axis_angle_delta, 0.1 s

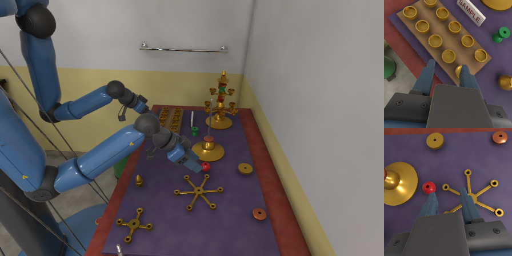R 571 -160 104, 67 -2 -74, -3 -100 0, 44. L 441 221 99, 60 29 -74, 43 -90 0, 48. Base. Camera 430 -691 596, 19 82 -54, 98 -21 2

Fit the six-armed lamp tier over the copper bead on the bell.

right position: -0.8 -3.7 -1.3; rotation: 0.00 0.00 -1.00 4.5
left position: 2.1 4.5 -0.2; rotation: 0.00 0.00 1.00 5.5
base: 0.0 0.0 0.0
